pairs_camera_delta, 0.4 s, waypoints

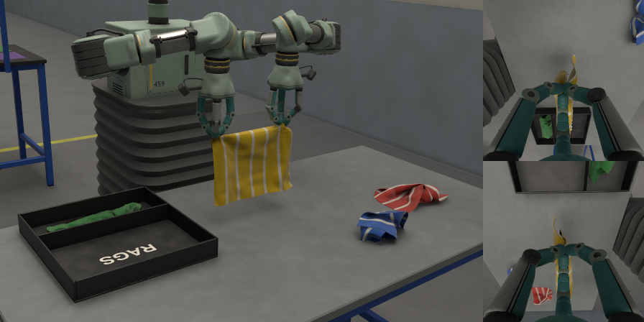R -64 -71 1381, -4 94 35, -10 -35 93, 1, tips 0 -5 146, 7 8 146, -9 6 144. L 109 -108 1502, -4 94 34, 91 18 -38, 2, tips 0 6 146, 6 -6 146, -10 -7 144. Base. Camera 655, 4 -94 -34

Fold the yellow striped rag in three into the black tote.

R: position x=+8 y=-16 z=-23 rotation rx=+0.1 ry=-0.7 rz=-0.2 grip=+24 thumb thumb_x=+0 thumb_y=+24 thumb_z=-16 index index_x=-28 index_y=-20 index_z=-25 middle middle_x=+25 middle_y=-15 middle_z=-21 | L: position x=+6 y=-17 z=-20 rotation rx=+0.3 ry=-0.3 rz=-0.5 grip=+23 thumb thumb_x=+0 thumb_y=-25 thumb_z=-17 index index_x=-29 index_y=+19 index_z=-26 middle middle_x=+25 middle_y=+15 middle_z=-20 | base forward=+0 left=+0 turn_left=+0.0
